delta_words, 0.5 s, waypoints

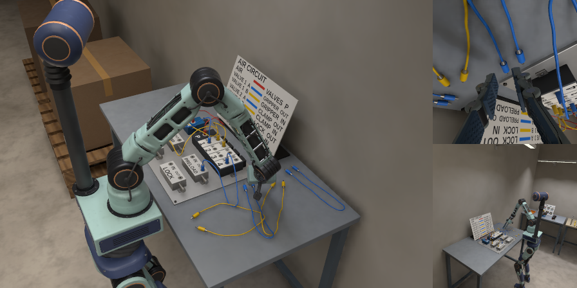R 161 1102 1197, -4 79 61, -100 -1 -6, 26. Base. Camera 1161, 0 61 79, 100 -1 0

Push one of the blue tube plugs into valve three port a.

R down 37 away 30 tipaway 12 ccw 1 tipleft 1 close 1
